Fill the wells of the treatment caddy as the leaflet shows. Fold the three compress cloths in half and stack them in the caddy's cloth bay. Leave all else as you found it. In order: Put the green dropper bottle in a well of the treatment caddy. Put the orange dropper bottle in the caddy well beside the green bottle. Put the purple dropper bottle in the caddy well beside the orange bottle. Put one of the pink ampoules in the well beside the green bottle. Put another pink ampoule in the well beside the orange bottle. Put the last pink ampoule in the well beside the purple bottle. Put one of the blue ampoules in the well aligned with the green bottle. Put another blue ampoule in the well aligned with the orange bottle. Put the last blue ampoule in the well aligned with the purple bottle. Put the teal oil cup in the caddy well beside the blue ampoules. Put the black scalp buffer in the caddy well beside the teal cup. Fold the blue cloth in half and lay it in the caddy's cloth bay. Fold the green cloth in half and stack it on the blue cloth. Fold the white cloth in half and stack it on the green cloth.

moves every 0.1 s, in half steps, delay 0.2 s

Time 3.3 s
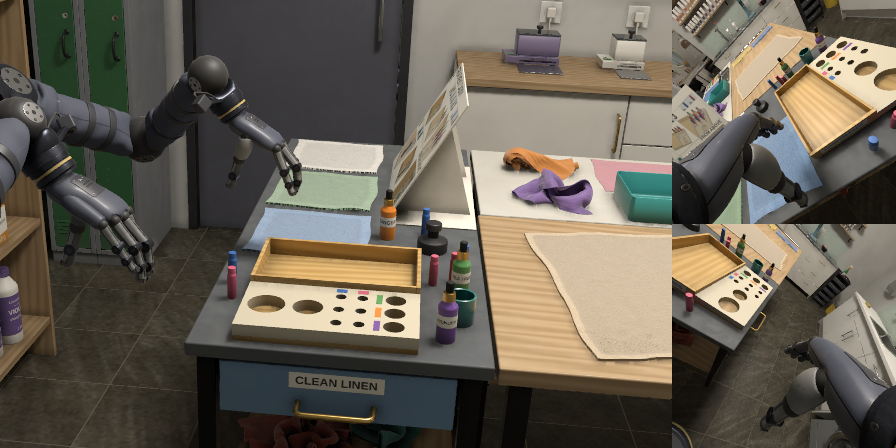C522 R425630527500600500599500484096t515488623i521606624m504606625r487607622l472604602e386606456 L470637632500600500401500516096t515512623i521394624m504394625r488393622l472396602e404634688

hold
R500494500 L500494500
R500480500e500482500 L500480500e500482500
R500464500e500464500 L500464500e500464500
R498452501e500454500 L498452501e500454500
R497450500e501452502 L498448501e503454500
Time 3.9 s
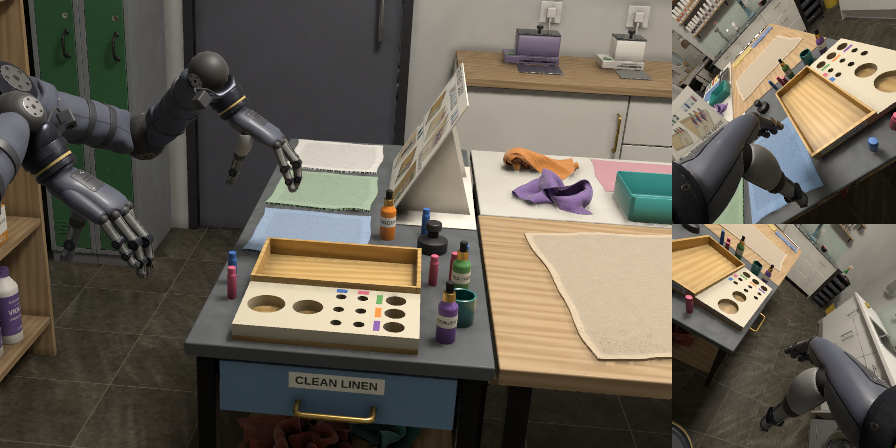C522 R425626527500600500599500484096t515488623i521606624m504606625r487607622l472604602e386602456 L471633632500600500401500516096t515512623i521394624m504394625r487393622l472396602e405630687

R500454500e500456500 L500452500e504456499
R502464499e500462500 L500464500e500462500
R500476500e497472500 L500478500e494470502
L500492500
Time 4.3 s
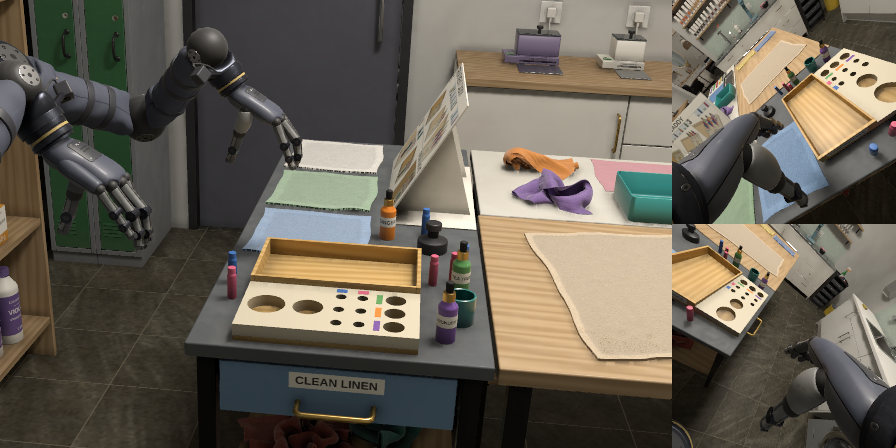C522 R425616527500600500599500484096t515488623i521606624m504606625r487607622l472604602e387593456 L470623632500600500401500516096t515512623i521394624m504394625r488393622l472396602e405621687

hold
hold
hold
hold
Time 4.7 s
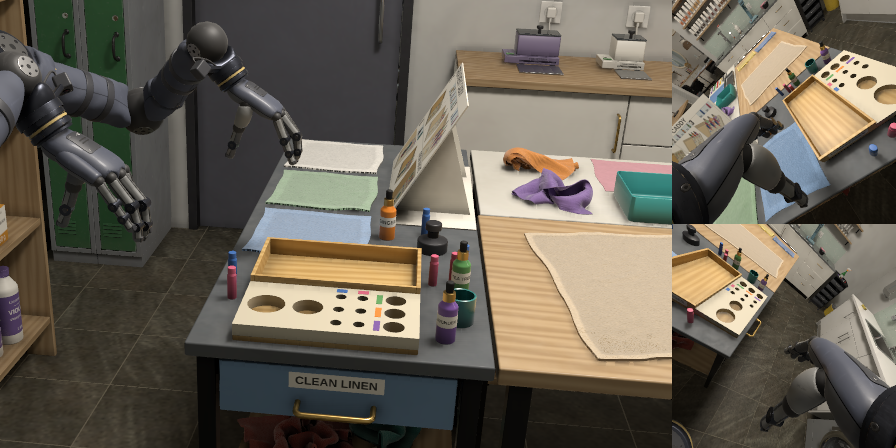C522 R425615527500600500599500484096t515488623i521606624m504606625r487607622l472604602e386591456 L470622632500600500401500516096t515512623i521394624m504394625r488393622l472396602e404619688

R500500500 L499498498e504512489
Le507536468
Le511552450
Le511556441
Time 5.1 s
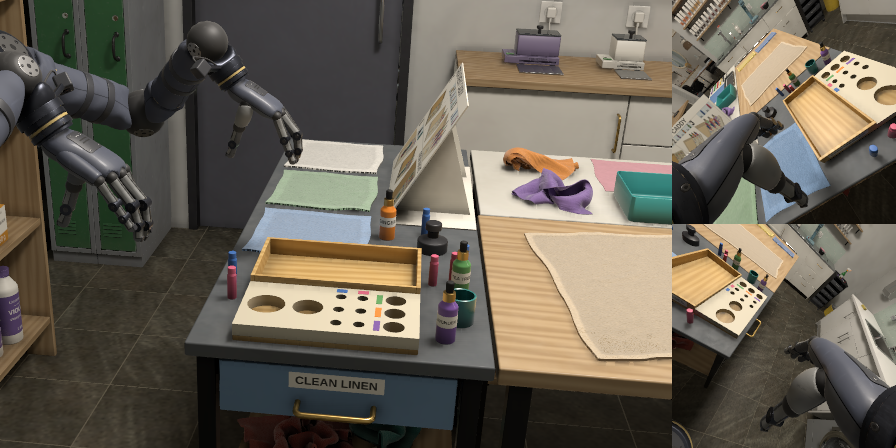C522 R425615528500600500599500484096t515488623i521606624m504606625r487607622l472604602e386591456 L470622632500600500401500516096t515512623i521394624m504394625r488393622l472396602e405622685

Le513552437
Le515548433
Le514542429
Le511536431
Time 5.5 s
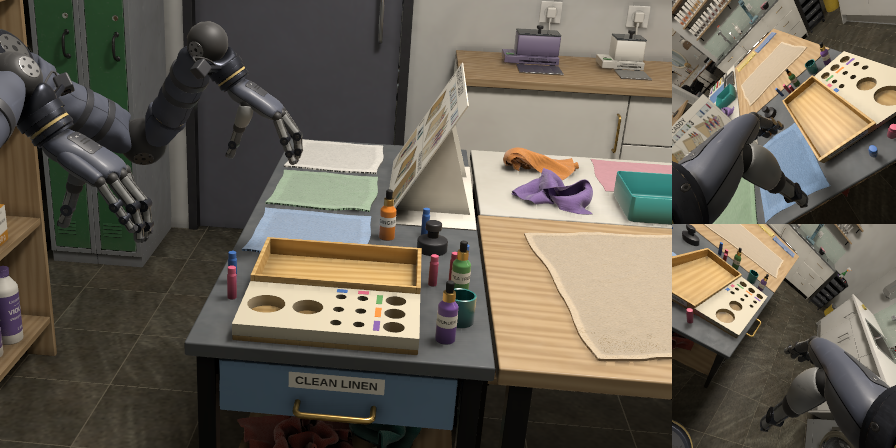C522 R425615527500600500599500484096t515488623i521606624m504606625r487607622l472604602e386591456 L470622632500600499401500516096t515512623i521394624m504394625r487393622l472396602e408634671

hold
Le504508483
hold
hold
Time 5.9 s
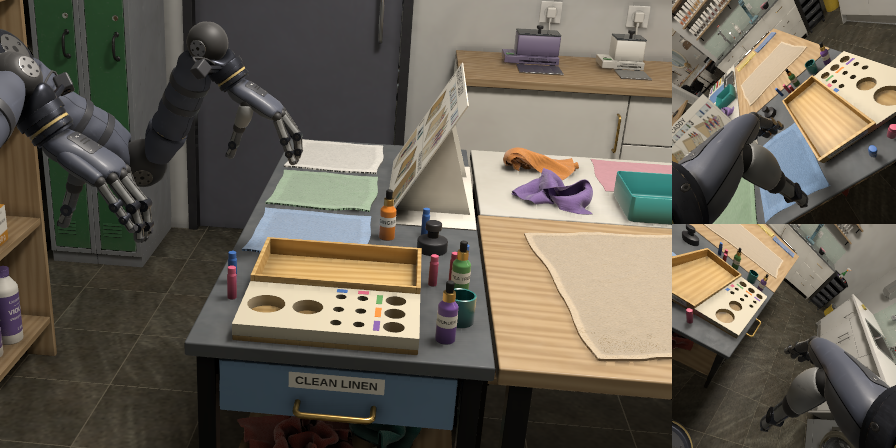C522 R425615527500600500599500484096t515488623i521606624m504606625r487607622l472604602e386591456 L470622632500600500401500516096t515512623i521394624m504394625r488393622l472396602e409639662

hold
L500500500
B501500504
B502500511
B504500519
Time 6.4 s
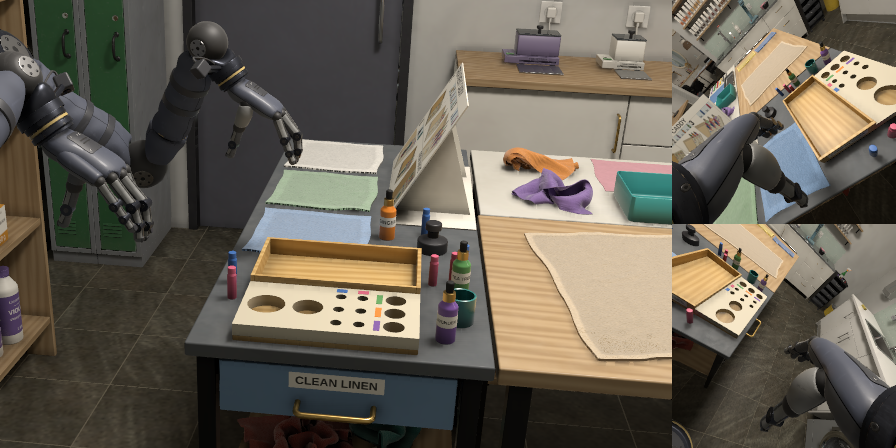C522 R425615527500600500599500484096t515488623i521606624m504606625r487607622l472604602e387591456 L470622632500600500401500516096t515512623i521394624m504394625r488393622l472396602e409639662

B506500526
L500500503 B507500533
R501500502 L500500503 B509500539
B510500545
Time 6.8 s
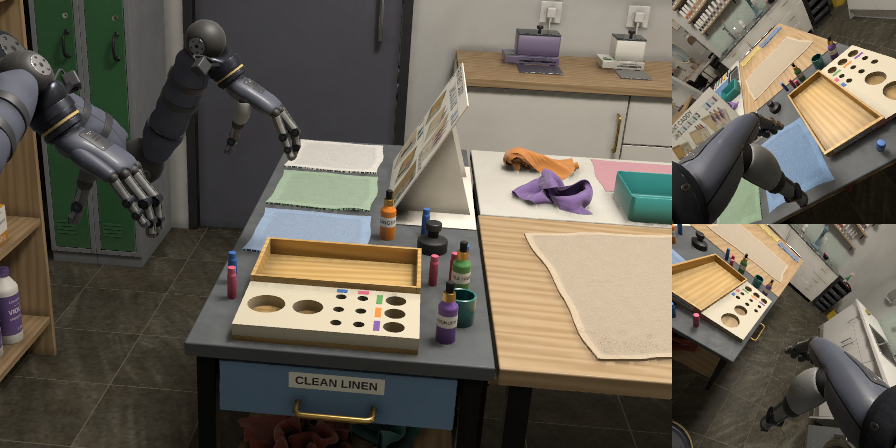C522 R430615533500600500600500490096t515488623i521606624m504606625r487607622l472604602e398591460 L469622640500600500401500510096t515512623i521394624m504394625r488393622l472396602e405639668

B511501552
R501500502 B512501558
L500500503 B514501562
R500500503 B515501566
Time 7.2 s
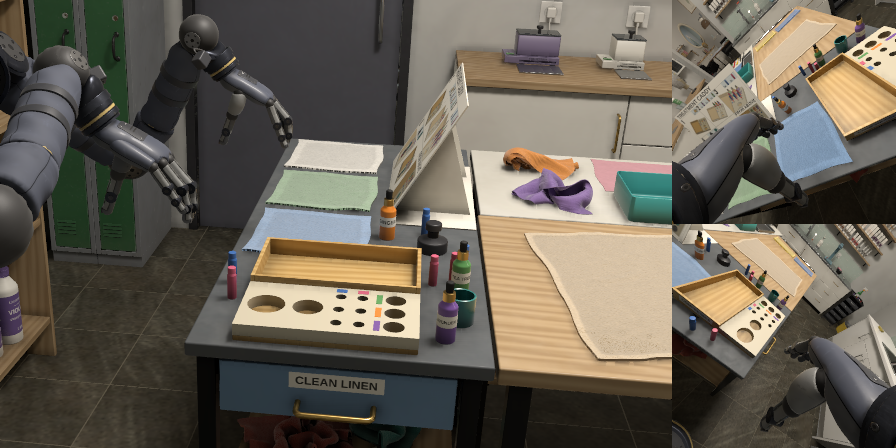C522 R440615548500600500600500504096t515488623i521606624m504606625r487607622l472604602e420591472 L463622659500600500400500496096t515512623i521394624m504394625r487393622l472396602e396639678

B516501572
L498500501 B517501576
B518501579
B518501581
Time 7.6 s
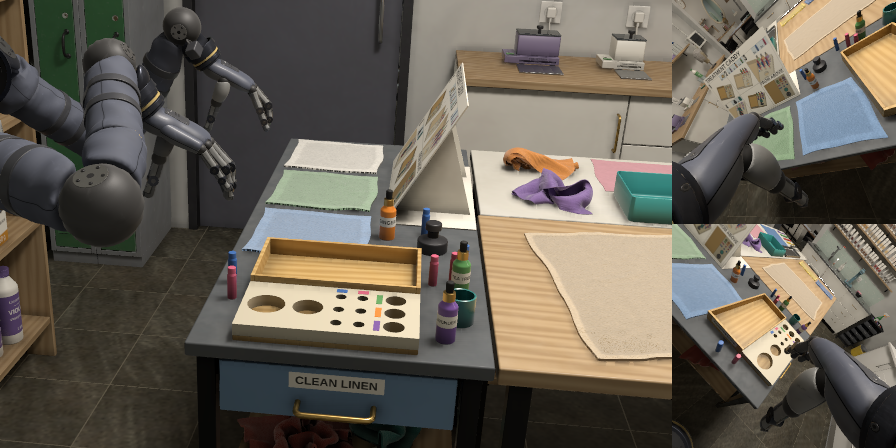C522 R450615571500600500597500525096t515488623i521606624m504606625r487607622l472604602e447591493 L450622685500600500403500476096t515512623i521394624m504394625r488393622l472396602e380639690

B518502583
B518502585
R498498501 B519502585
B519502584
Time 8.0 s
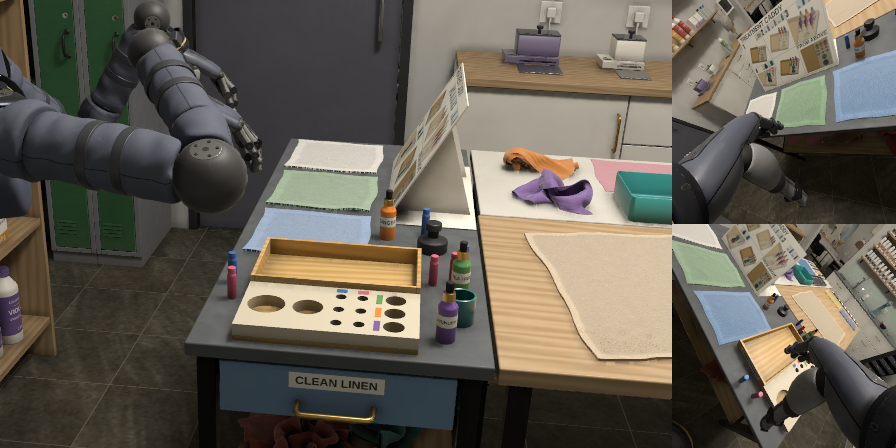C522 R456615601500600500588500547096t515488623i521606624m504606625r487607622l472604602e472591525 L428622711500600500412500453096t515512623i521394624m504394625r487393622l472396602e359639699

B519502584
B518502583
B518502581
B518502579
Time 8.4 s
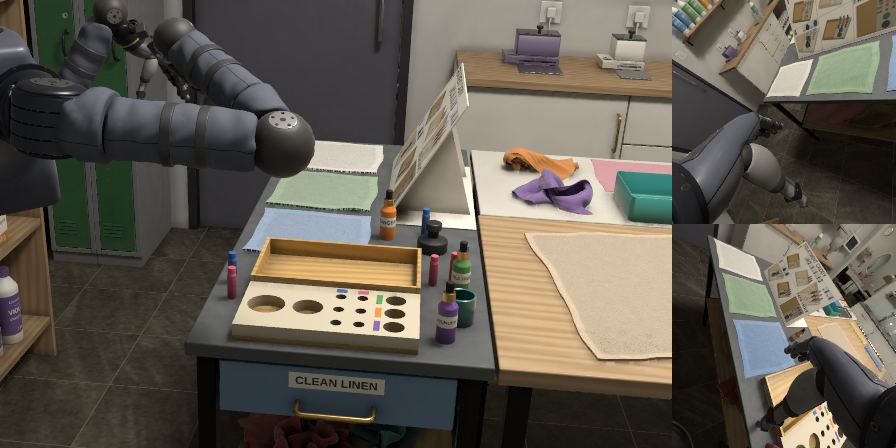C522 R454615633500600500573500568096t515488623i521606624m504606625r487607622l472604602e489591563 L400622733500600500427500432096t515512623i521394624m504394625r487393622l472396602e335639703

B517502576
B516501573
B515501568
B514501564
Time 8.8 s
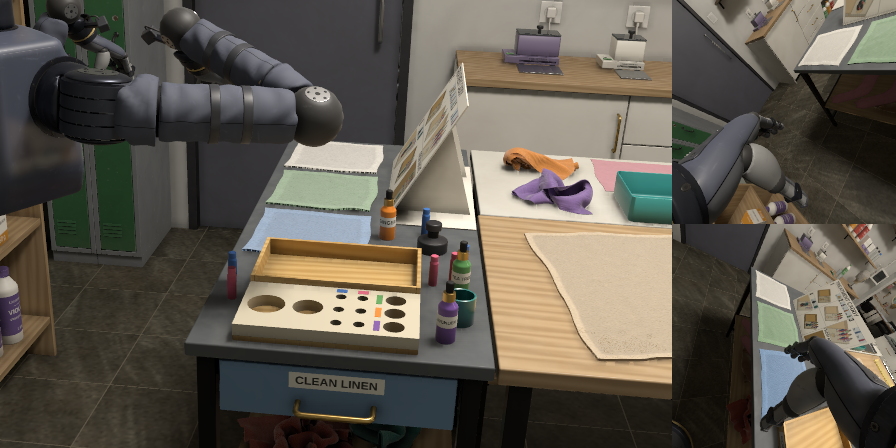C522 R446615661500600500555500583096t515488623i521606624m504606625r487607622l472604602e496591600 L369622745500600500445500417096t515512623i521394624m504394625r487393622l472396602e314639701

B513501560
B512501555
R502500499 L502500499 B510501548
B509501542
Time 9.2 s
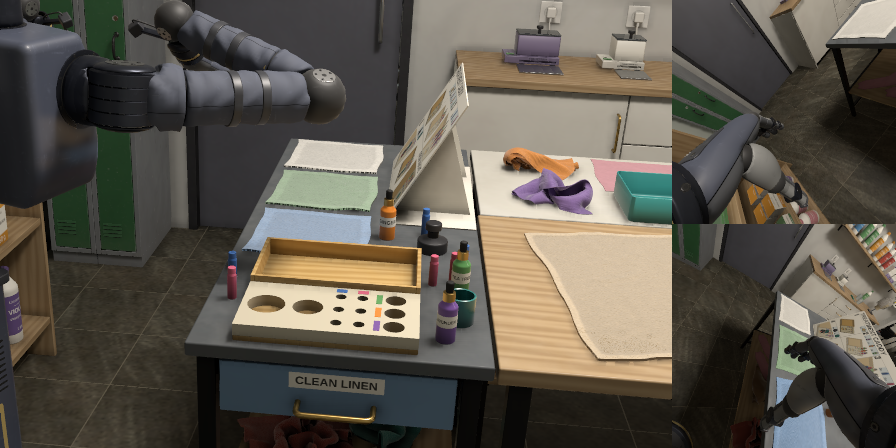C522 R434615681500600500539500592096t515488623i521606624m504606625r487607622l472604602e495591630 L343622749500600500461500408096t515512623i521394624m504394625r487393622l472396602e298639696

B508501535
B506501528
R502500499 L501500502 B504501521
B503501515
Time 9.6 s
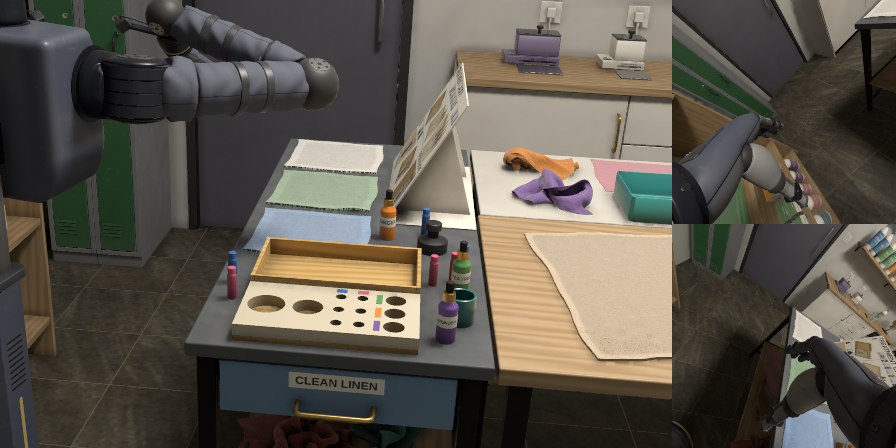C522 R425615693500600500527500596096t515488623i521606624m504606625r487607622l472604602e492591647 L327622750500600500472500404096t515512623i521394624m504394625r487393622l472396602e289639692

L503498497 B502501508
B504501502
R502500499 B512501500
B523501499
